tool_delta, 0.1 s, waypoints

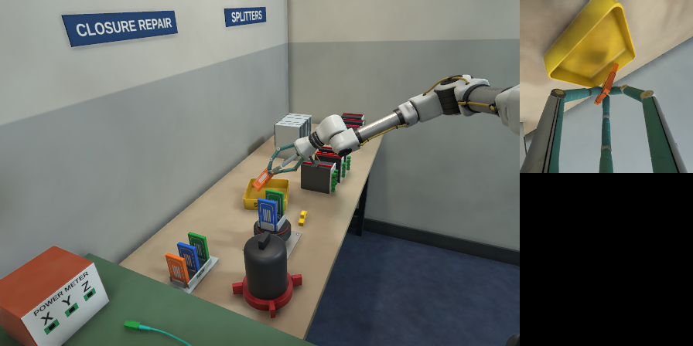R 10 549 1067, -77 61 19, -64 -73 -25, 8, tips 0 -15 199, 8 3 198, -7 3 198. Base. Camera 669, -3 46 89, 100 6 0

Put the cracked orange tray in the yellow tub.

R512471525501501498496t500518494i491486495m507486495 B500500500
